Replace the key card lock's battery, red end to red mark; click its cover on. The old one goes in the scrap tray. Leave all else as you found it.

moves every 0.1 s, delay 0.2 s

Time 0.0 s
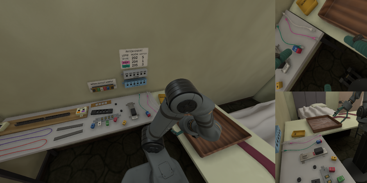C537 R569646351495576564600506501128e533546306 E484537

hold
B501500503
B502500511
B504500523
B507500534
B510500544
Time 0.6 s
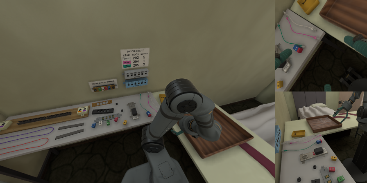C537 R569646351495576564600506501128e533546306 E484537

B512499553
B513498562
B514498569
B516497574
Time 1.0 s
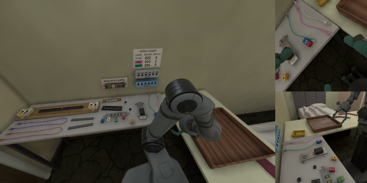C537 R569646351495576564600505501128e534546306 E484537

B517496577
B517495578
B516494578
B515493577
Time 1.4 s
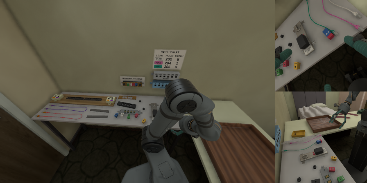C537 R569646351495576564600505501128e534546305 E484537

B514493574
B513493570
B511492563
B509493555
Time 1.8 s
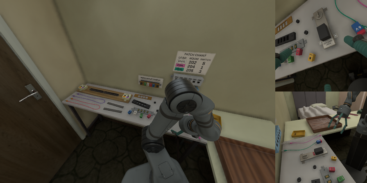C537 R569646351495576564600505501128e533546306 E484537

B508494546
B506495536
B504496525
B501498514
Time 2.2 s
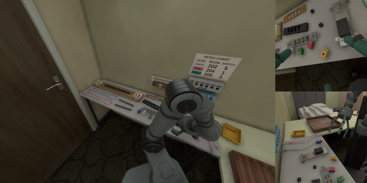C537 R569646351495576564600505501128e533546306 E484537

hold
hold
hold
hold
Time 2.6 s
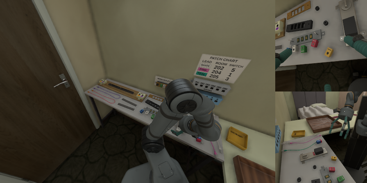C537 R569646351495576564600505501128e532546307 E484537

hold
hold
hold
hold
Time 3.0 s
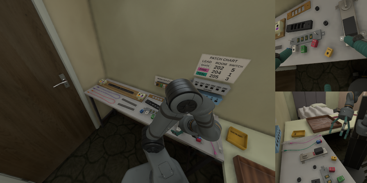C537 R569646351495576564600506501128e532546306 E484537

hold
R500499500e496503500
Re492507501
Re490510501
Re489512501
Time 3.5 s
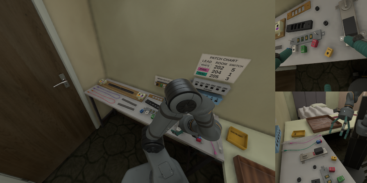C537 R569645351495576564600506501128e532546306 E484537

Re488514501
Re487516501
Re487518500
Re488519500
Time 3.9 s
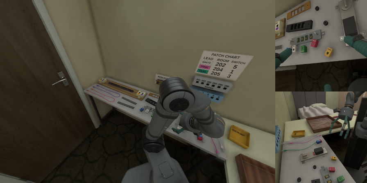C537 R569638351495576564600505501128e527544307 E484537

Re489520501
Re490520501
Re491520501
Re492520501
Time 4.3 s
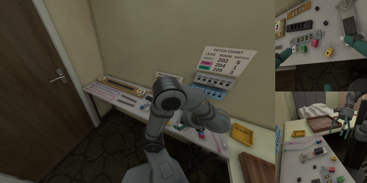C537 R569629351495577564600505501128e521543307 E484537

Re494518500
R501501500e495516500
Re497513500
Re498510500
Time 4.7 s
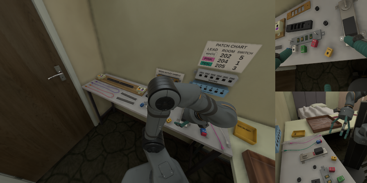C537 R569621351495577564600505501128e517543307 E484537

hold
hold
hold
hold
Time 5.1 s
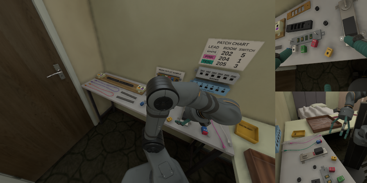C537 R569617351495576564600506501128e516544307 E484537

hold
E491501
E467504
E433508
E400512
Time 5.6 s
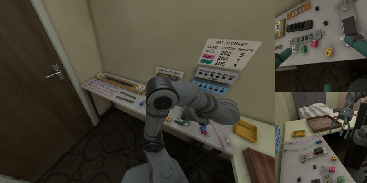C537 R567618353494576564600506503128e515544308 E483538

E376514
E366515
E371515
E391513
